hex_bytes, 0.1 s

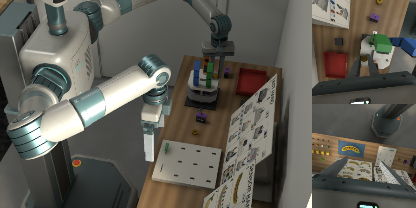R -13 1020 936, 0 100 0, 22 0 98, 128. L 247 1311 1582, 0 100 0, -100 0 -4, 24. Base. Camera 1435, -1 68 73, 100 1 0

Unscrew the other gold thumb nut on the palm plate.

800800800800800800000800800800800800800FFF800800800
